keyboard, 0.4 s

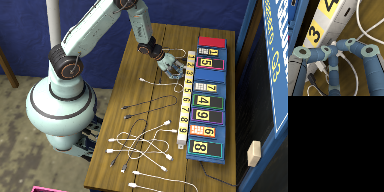R 173 1204 1096, 69 72 -12, -71 70 12, 5, tips 0 -5 141, 13 2 144, -14 2 144. Base. Camera 1232, -1 78 62, 100 1 0

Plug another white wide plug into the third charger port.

> d5 s1 x5 thumb 0 1 -1 index -5 -3 -4 middle 5 -2 -4
